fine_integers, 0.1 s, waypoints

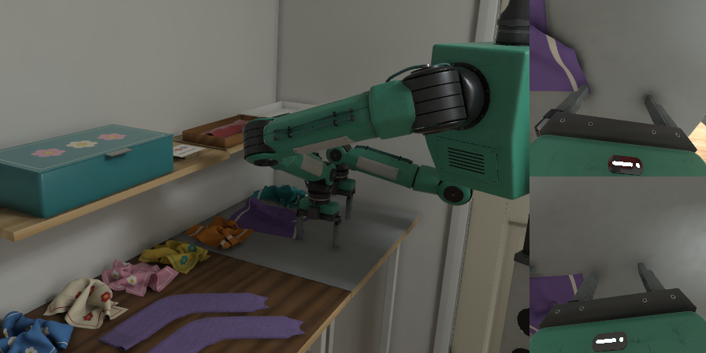R 627 -124 31, -1 -1 -100, -94 -33 1, 74. L 541 50 14, -1 0 -100, -94 -33 1, 107. Base. Camera -526 1200 689, 72 -63 -30, -65 -76 3
62692,-12433,3147,25517,-18102,49,7378,54135,5003,1433,25629,-18091,-213,10689,0,0,0

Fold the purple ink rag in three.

65653,-10856,3361,25557,-17985,40,5178,54091,5055,1449,25664,-17947,-150,10698,4,-5,0
